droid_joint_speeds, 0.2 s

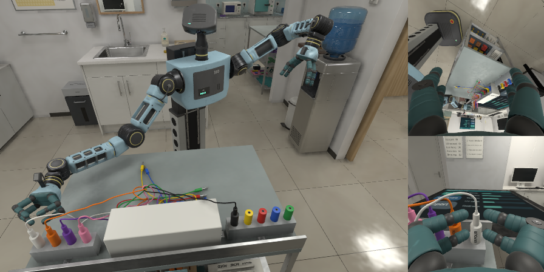R joints 14 44 79 49 78 -55 6, 359 -851 139, 88 -47 -4, -47 -88 3, 20, tips 19 -18 109, 19 18 109, -19 18 109, -19 -18 109. L joints 147 51 -124 86 -37 93 31, 452 226 366, -1 -40 -91, 100 -3 0, 112, tips 19 66 131, 19 -66 131, -19 -66 131, -19 66 131. Torso joints 687. Base. Camera 991 -684 734, -66 49 -57, 60 80 -1

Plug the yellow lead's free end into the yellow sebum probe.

[0.00, 0.01, -0.01, 0.00, 0.00, 0.00, 0.01, 0.81, 0.000, 0.000, 0.000, 0.000, 0.000, 0.000, 0.000, 0.000, 0.000, 0.000, 0.000, 0.000, 0.00, -0.01, 0.00, -0.02, 0.01, 0.01, 0.00, 0.00, 0.000, 0.000, 0.000, 0.000, 0.000, 0.000, 0.000, 0.000, 0.000, 0.000, 0.000, 0.000, 0.000, 0.000, 0.000, 0.00]
